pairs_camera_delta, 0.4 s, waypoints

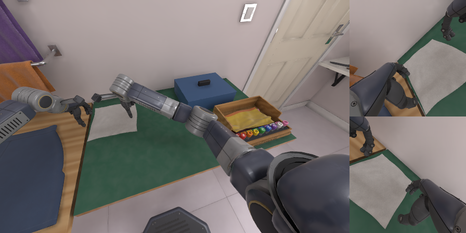R -236 -32 658, 1 69 72, -38 -67 64, 66, tips 15 6 124, 24 87 125, 6 87 125, -10 40 66, -21 39 59. L -434 8 619, 1 69 72, 16 71 -69, 66, tips 15 -6 125, 24 -87 125, 7 -87 125, -10 -40 66, -22 -39 59. Base. Camera 553, 0 -69 -72

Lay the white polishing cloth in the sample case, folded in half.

R: position x=-15 y=+6 z=+77 rotation rx=+0.2 ry=-0.2 rz=+0.8 grip=-1 thumb thumb_x=+0 thumb_y=+0 thumb_z=+0 index index_x=+0 index_y=+0 index_z=+0 middle middle_x=+0 middle_y=+0 middle_z=+0 ring ring_x=+0 ring_y=+0 ring_z=+0 little little_x=+0 little_y=+0 little_z=-1 | L: position x=-15 y=+4 z=+79 rotation rx=+0.5 ry=+0.0 rz=+0.6 grip=-1 thumb thumb_x=+0 thumb_y=+0 thumb_z=+0 index index_x=+0 index_y=+0 index_z=+0 middle middle_x=+0 middle_y=+0 middle_z=+0 little little_x=+0 little_y=+0 little_z=+0 | base forward=+0 left=+0 turn_left=+0.0
